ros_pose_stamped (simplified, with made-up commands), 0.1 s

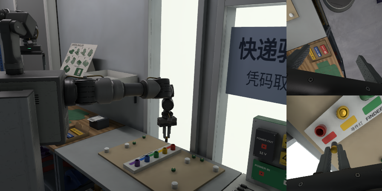R 397 -720 109, 0 0 -100, -10 99 0, 15. L 456 27 541, 0 0 -100, 0 100 0, 110. Base. Camera -973 -303 737, 95 -19 -25, -19 -98 0
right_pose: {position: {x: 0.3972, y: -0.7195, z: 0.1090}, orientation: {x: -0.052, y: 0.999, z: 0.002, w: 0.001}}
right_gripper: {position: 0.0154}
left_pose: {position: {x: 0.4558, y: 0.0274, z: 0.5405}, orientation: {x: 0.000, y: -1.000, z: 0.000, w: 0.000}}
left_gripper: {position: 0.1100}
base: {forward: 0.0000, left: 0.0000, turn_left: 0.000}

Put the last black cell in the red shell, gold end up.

right_pose: {position: {x: 0.3703, y: -0.7438, z: 0.1165}, orientation: {x: -0.052, y: 0.999, z: 0.001, w: -0.001}}
right_gripper: {position: 0.0104}
left_pose: {position: {x: 0.4561, y: 0.0276, z: 0.5404}, orientation: {x: 0.000, y: -1.000, z: 0.000, w: 0.000}}
